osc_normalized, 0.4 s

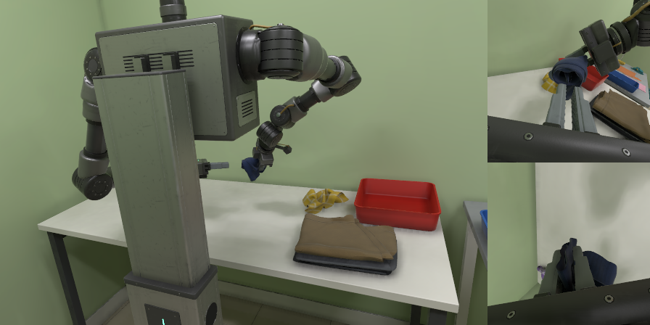R 513 -22 205, 51 40 -76, -67 -38 -64, 13. L 427 94 230, 54 -84 -7, -83 -55 14, 10. Base. Camera -715 -499 636, 87 39 -30, 39 -92 -8

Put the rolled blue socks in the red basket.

[0.000, 0.000, 0.000, 0.000, 0.000, 0.000, 0.88, 0.000, 0.000, 0.000, 0.000, 0.000, 0.000, 0.82, 0.031, 0.000, 0.000]
